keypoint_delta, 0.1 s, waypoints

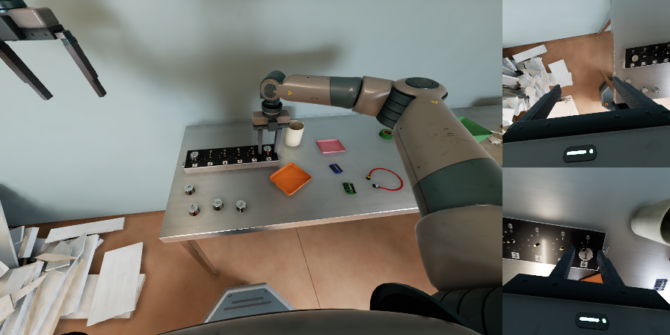R 69 475 529, 0 100 0, 99 0 12, 54. L -482 202 454, 0 100 0, 99 0 12, 128. Camera 524, 0 74 67, 100 0 0

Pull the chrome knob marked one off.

R500509500500499501500499501 L500501500499499501499499501
